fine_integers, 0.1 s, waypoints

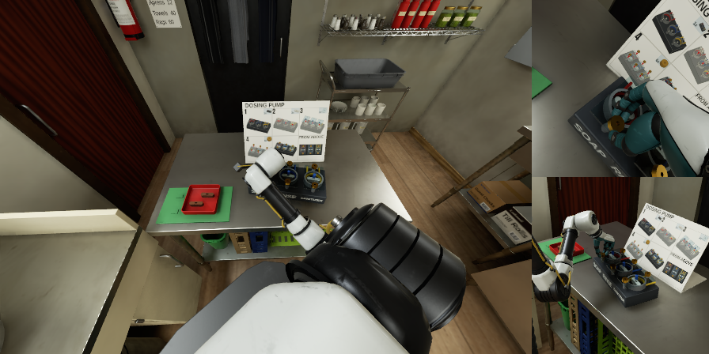R 429 -349 104, 1 1 -100, 86 -51 0, 18, tips 14 29 124, 24 63 125, 6 62 125, -9 40 61, -20 39 55. Base. Head -40 50. Camera 49 -55 682, 49 -41 -77, -64 -77 0
42943,-34902,10387,-27265,-15523,-156,1838,1417,2902,12388,2362,6262,12515,650,6217,12452,-948,3999,6059,-2049,3923,5490,0,0,0,-6981,8715

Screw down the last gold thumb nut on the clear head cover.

43017,-34847,10435,-31168,-3921,-94,281,1883,5502,11384,2165,5052,12055,541,5206,11994,-945,4099,5738,-2077,3993,5227,1,29,-1,-6862,8732
